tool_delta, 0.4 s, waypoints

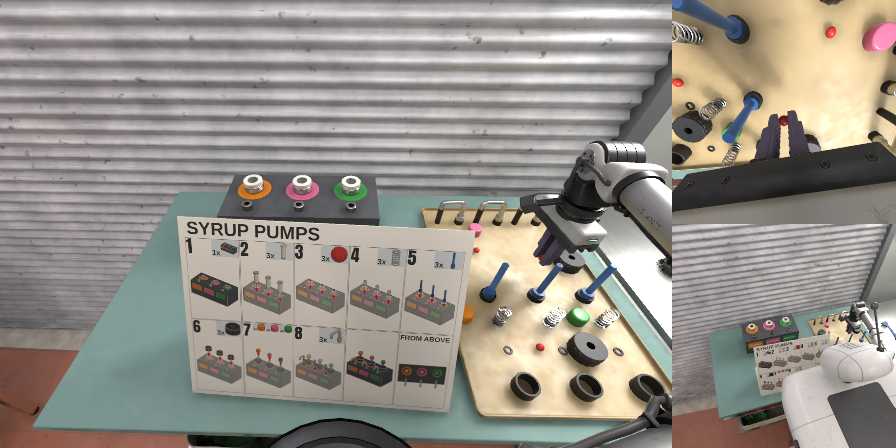R 427 490 417, 0 100 0, -11 0 99, 12. Base. Camera 567, 0 69 72, 100 0 0

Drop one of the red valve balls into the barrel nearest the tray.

R627567462500500500489 B500500500
